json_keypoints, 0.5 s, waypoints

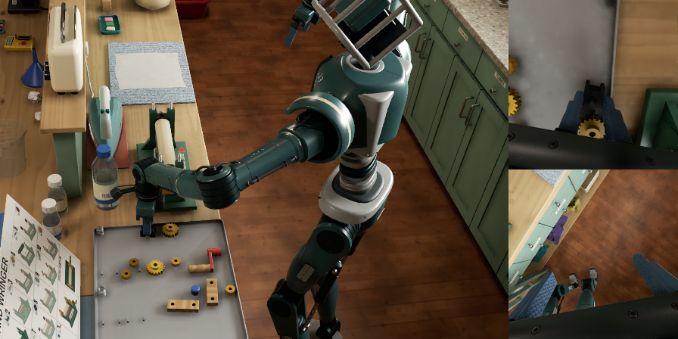R 356 -288 1193, 26 1 -96, 0 -100 -1, 110. L 407 446 897, 1 -1 -100, 47 -88 1, 28. Base. Camera -415 1521 2286, 33 -68 -65, -86 -50 9
{"right": {"points": [324.9, -289.7, 1308.8, 356.4, -223.5, 1193.7, 356.5, -353.5, 1192.3]}, "left": {"points": [406.7, 447.0, 1017.2, 418.7, 425.3, 897.4, 396.2, 467.4, 897.0]}, "base": [0.0, 0.0, 0.000]}

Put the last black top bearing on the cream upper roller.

{"right": {"points": [325.2, -289.7, 1308.6, 356.7, -223.4, 1193.5, 356.8, -353.4, 1192.1]}, "left": {"points": [406.6, 447.0, 1017.2, 412.2, 437.5, 897.3, 402.7, 455.1, 897.1]}, "base": [-0.2, -0.1, 0.000]}
